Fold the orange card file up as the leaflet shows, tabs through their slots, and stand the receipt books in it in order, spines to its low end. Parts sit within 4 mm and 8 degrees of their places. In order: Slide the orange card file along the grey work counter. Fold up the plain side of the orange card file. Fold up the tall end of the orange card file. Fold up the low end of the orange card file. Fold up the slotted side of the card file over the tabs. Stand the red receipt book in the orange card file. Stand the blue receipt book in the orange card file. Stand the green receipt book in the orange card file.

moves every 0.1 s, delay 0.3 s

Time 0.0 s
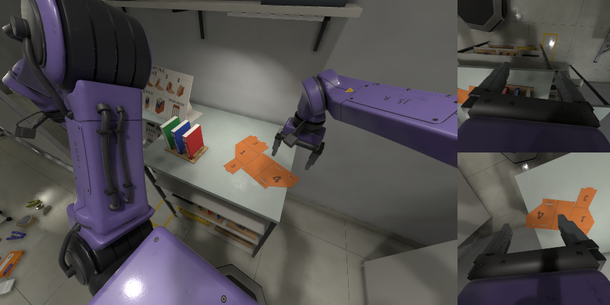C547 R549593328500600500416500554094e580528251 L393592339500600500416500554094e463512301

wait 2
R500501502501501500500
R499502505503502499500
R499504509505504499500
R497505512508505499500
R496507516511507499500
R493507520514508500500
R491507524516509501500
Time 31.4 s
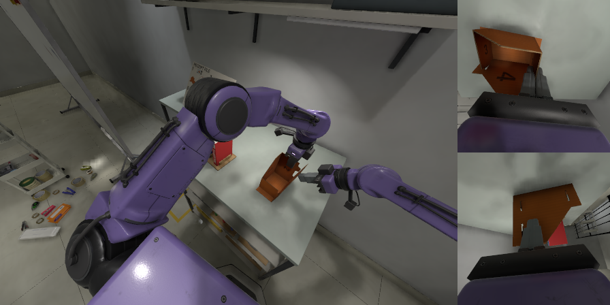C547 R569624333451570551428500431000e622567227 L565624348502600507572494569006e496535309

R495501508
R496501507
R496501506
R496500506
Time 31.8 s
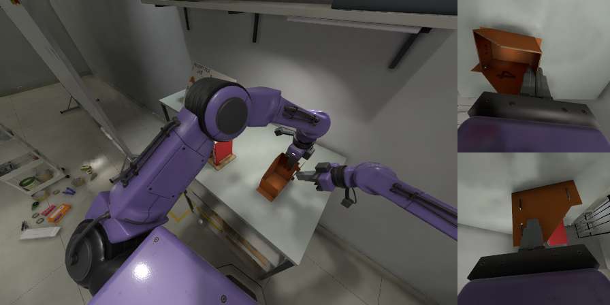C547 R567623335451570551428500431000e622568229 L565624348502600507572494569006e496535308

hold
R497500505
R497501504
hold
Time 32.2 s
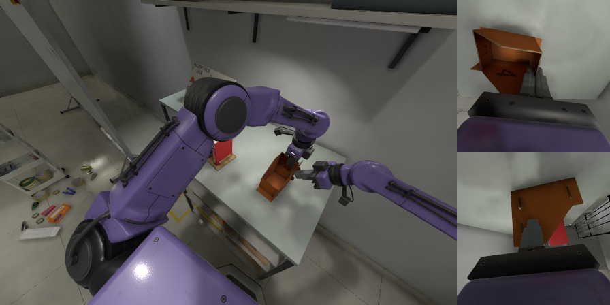C547 R566623336451571551428500431000e621567231 L564624348503600506572494569006e495535309

hold
R503499498
R510496491500500500514 L501510499502500500516
R519491480 L501508499
R524486470500500500540 L501505500502499500517
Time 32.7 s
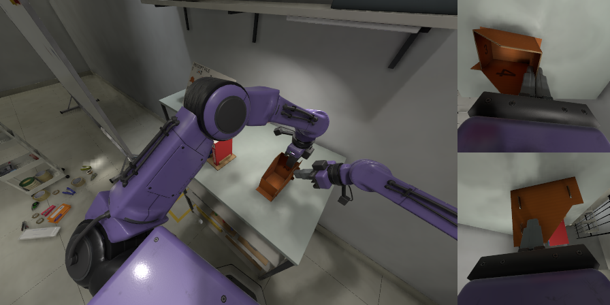C547 R566623336451571551428500431000e620567232 L564624348503600506572494569006e495535309

R523480464 L501488500
R519476462500500500526 L500475499
R517475463 L499461500
R516476466499500500514e506500461 L498451502500499500503
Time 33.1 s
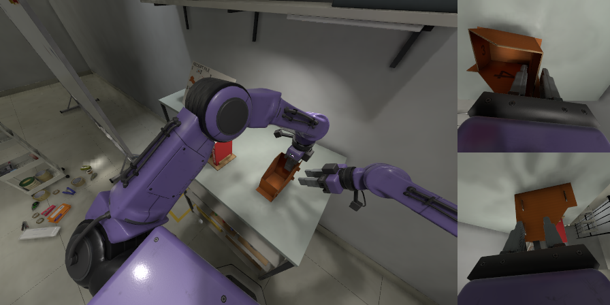C547 R571620329451571551427500431040e622566224 L564626347502600507572493569028e495535307

R514479471e504502467 L488445506499493500500
R511483476 L475446510499485500500
R506489485 L455460518498472499500
L439479524498462499505
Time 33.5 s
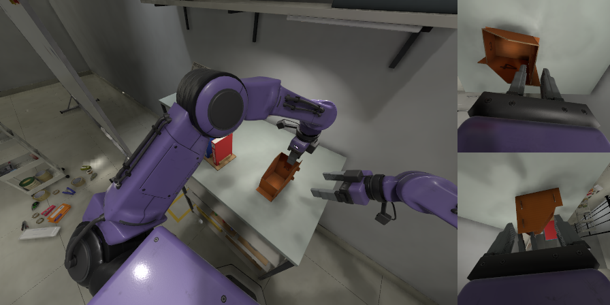C547 R577612317452571552427500431080e626564210 L564613347503600508572492569031e494531306

L428494529497455499500
L424500530497452499503
L424501530496452499500
L424501529497451499503
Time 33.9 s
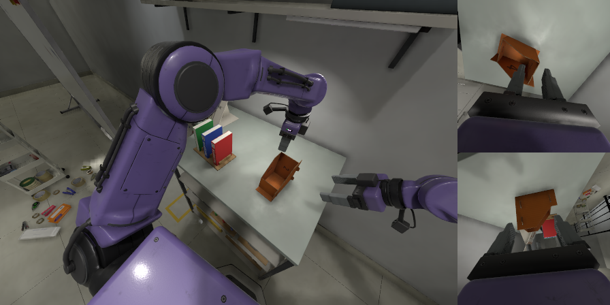C547 R579608312451571551427500431080e626565203 L550601354502600507547493588036e484522304

L424501529497452499500
L424502529497452500500
L427501529497454500500
L433501526497457500503
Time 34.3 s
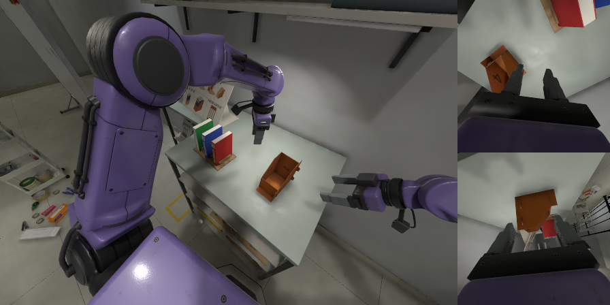C547 R579608312451571551427500431080e626565203 L525601363500600504493496600042e473516303

L446501521498466500500
L460501515499475500500
L477500509500486500500
L490500504500493500500
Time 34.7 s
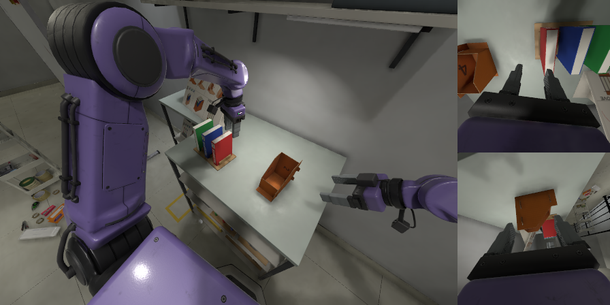C547 R579608312451571551427500431080e626565203 L502601373500600501444500583045e466514304

hold
hold
hold
hold
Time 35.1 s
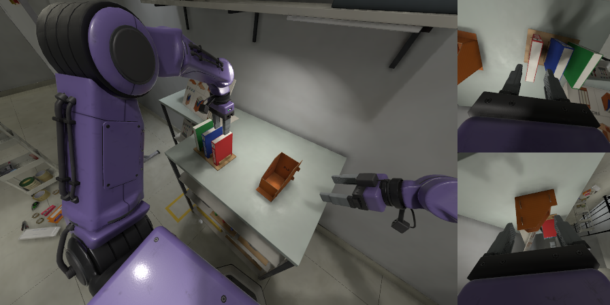C547 R579608312451571551427500431080e626565203 L494601376501600500431501572045e463514305

hold
R500500499 L499499499
R500500498 L499499498
hold
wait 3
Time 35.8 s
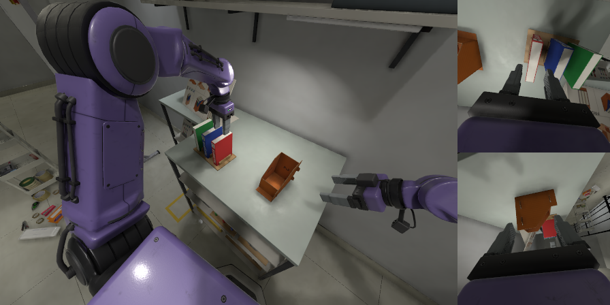C547 R579608312451571551427500431080e626565203 L493601376500600500431500572045e463514304

L500506500
L500513500500500500497
L501521500
L501526500500501500500
L501526500
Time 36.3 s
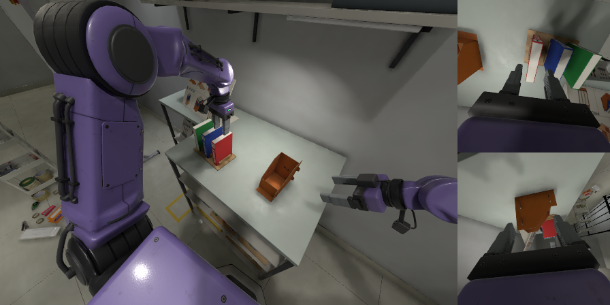C547 R579608312451571551427500431080e626565202 L493601376501600500431500572045e463514304

L500521500
L500513500
L500506499500500500460
L500501499500500500460
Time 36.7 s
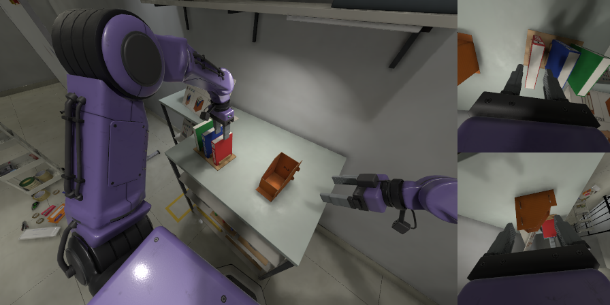C547 R579608312451571551427500431080e626565202 L494609376500600500431500572042e464516307

L500500500500500500460
hold
hold
hold
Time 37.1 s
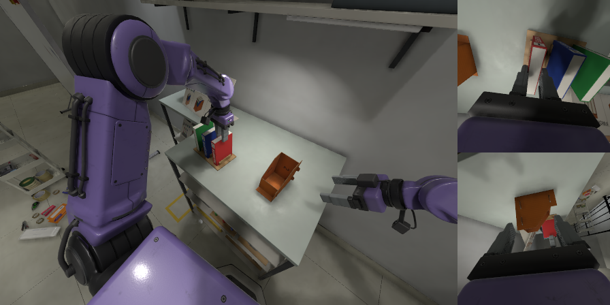C547 R579608312451571551427500431080e626565202 L494612376500600500431500573023e465517308

L500490500
L500478500
L501460500
L504447497
L518442489
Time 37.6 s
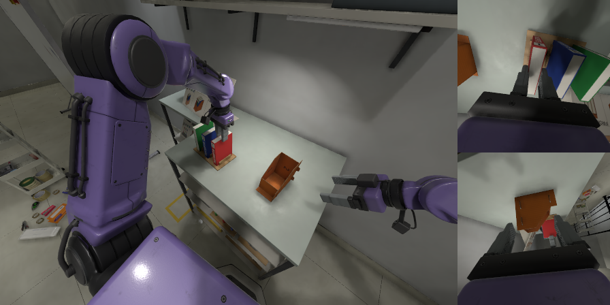C547 R579608312451571551427500431080e626565202 L494611376500600500431501573023e465517308

L535445479
L551452470e520491472
L560458465
L563461462
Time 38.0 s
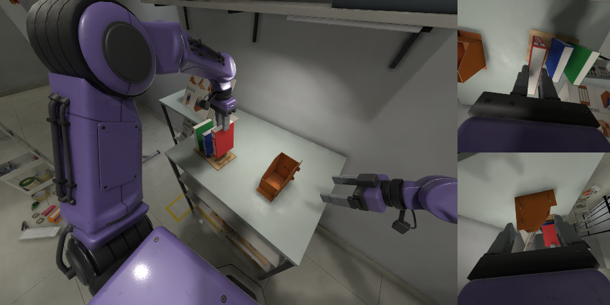C547 R579608312451571551427500431080e626565202 L496595374500600500431501573023e463513303

L564463461
R499499500 L564465461
L565470461
L563481462
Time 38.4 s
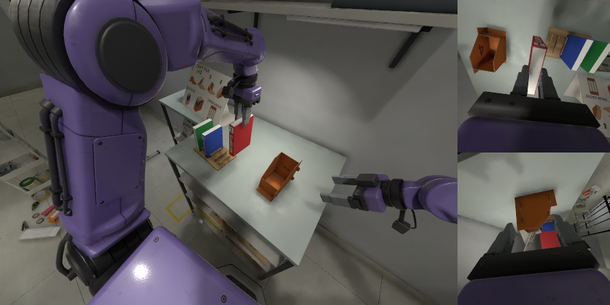C547 R579608312451571551427500431080e626565202 L515580363500600500431500573023e470511294

L558494465e518508500
L544506473e510507507
L530512482e505505508
L515511491500499499500e503503505
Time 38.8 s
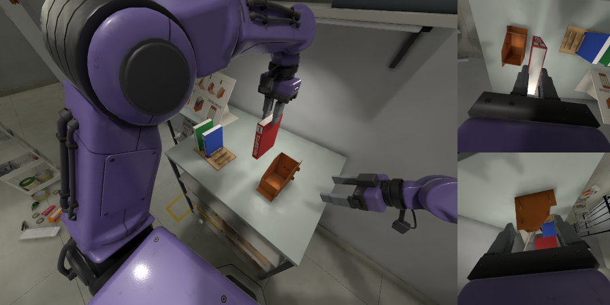C547 R579608312451571551427500431080e626565203 L536571350500600500431500573023e478512289

Le502501502
hold
hold
hold
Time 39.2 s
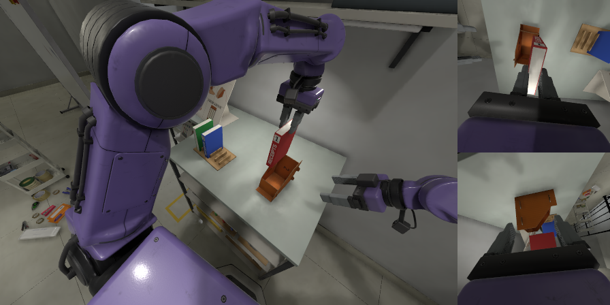C547 R579608312451571551427500431080e626565202 L546575344500600500431500572023e481514290

hold
L500509499
L502520498499501500500
L502535500e503505509
L502545502e503507514
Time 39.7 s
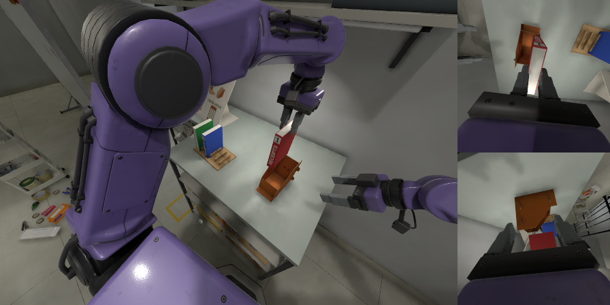C547 R579608312451571551427500431080e626565202 L546575343500600500431500572023e481514290

L500553504500500501500e505508514
L499556503
L499556501
L499553500
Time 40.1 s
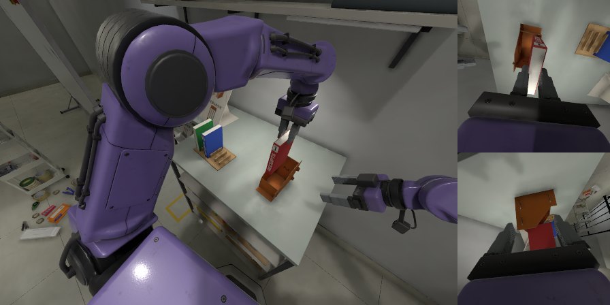C547 R579608312451571551427500431080e626565203 L547587344500600499431501573023e482515292

L499543500
L499532500
L499519500
L499511500
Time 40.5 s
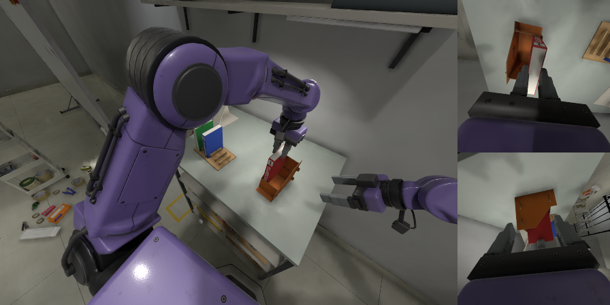C547 R579608312451571551427500431080e626565203 L547606344500600499431500573023e486519296

L499506500
L500504500500500500512
L500502500
L500501499
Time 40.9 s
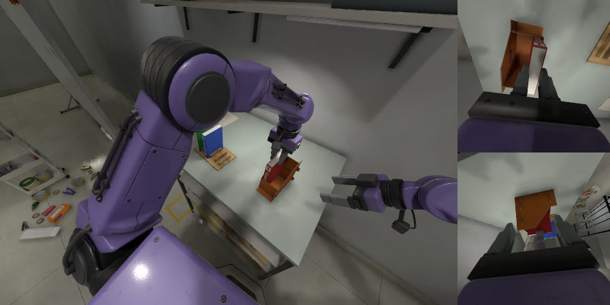C547 R579608312451571551427500431080e626565202 L547613344500600499431500573023e488521298

hold
hold
hold
L500490500
L498479501
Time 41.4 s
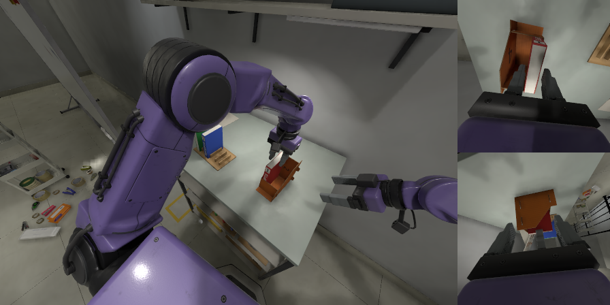C547 R579608312451571551427500431080e626565203 L547614344500600499431500573035e488521298

L491465506
L479461513500500500503
L461469526
L444483536
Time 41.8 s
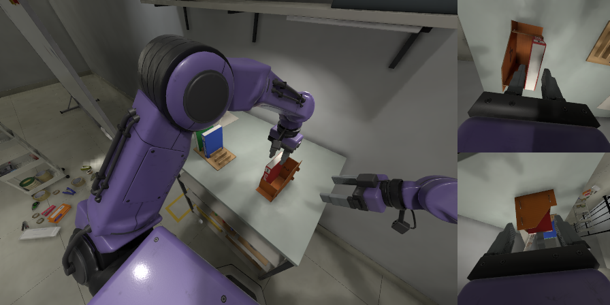C547 R579608312451571551427500431080e626565202 L547610345500600499431500573035e487521298

L433496544
L429500546500499500503
L429501546
L429500545
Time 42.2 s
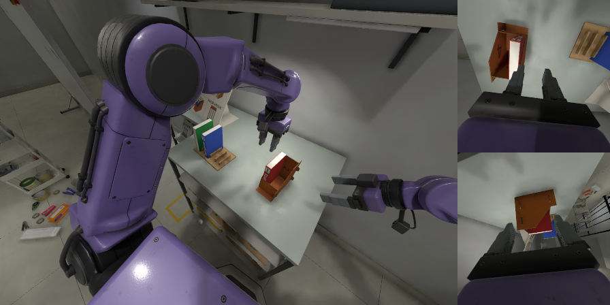C547 R579608312451571551427500431080e626565203 L534601353500600500431500573038e479516299

L429500546
L429500546501500500504
L433501544
L439501539
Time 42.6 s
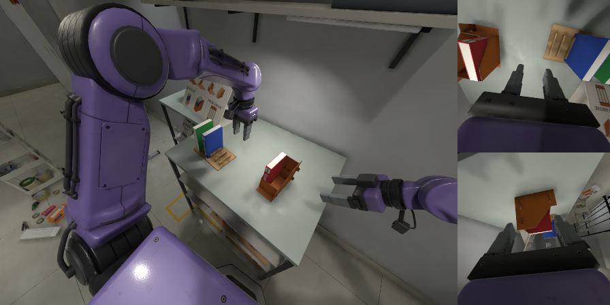C547 R579608312451571551427500431080e626565203 L510601369500600499431501572041e466515305

L452501531
L465500522500499501500
L481500513
L491500506
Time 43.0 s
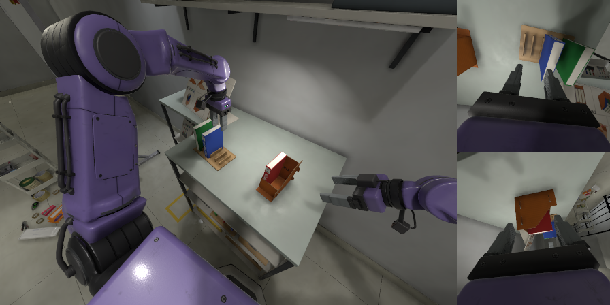C547 R579608312451571551427500431080e626565202 L489601383501600500431501572045e455517311

hold
hold
hold
L500505500
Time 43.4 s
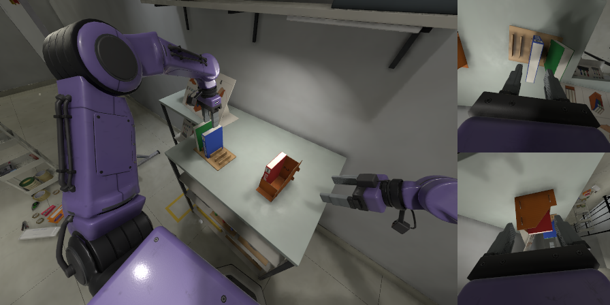C547 R579608312451571551427500431080e626565202 L482601388500600499430501572045e451520314

L501512500500501500497
L501522500
L501527501
L501526501500501500500
L500521500
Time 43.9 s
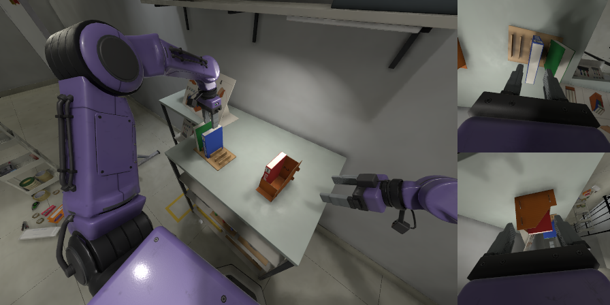C547 R579608312451571551427500431080e626565203 L482603388500600500430500572042e452520315

L500513499
L500506499501500500460
L500501500501500500460
L500499500500500500470
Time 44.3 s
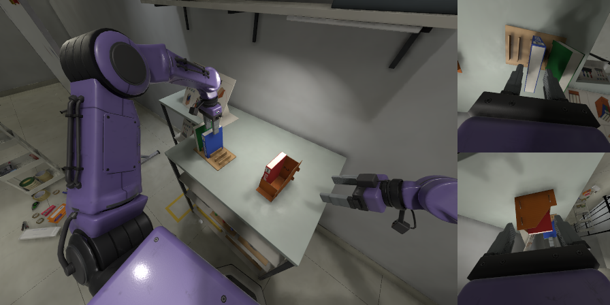C547 R579608312451571551427500431080e626565202 L482612388500600499431500573042e452522317

hold
hold
hold
hold
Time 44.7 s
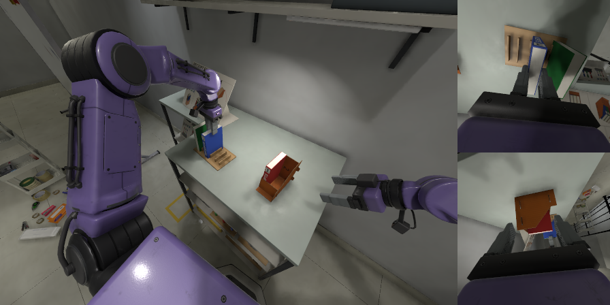C547 R579608312451571551427500431080e626565203 L482612388500600500431500573023e453523318

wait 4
L500489500
L500478500
L501460500
L503449497
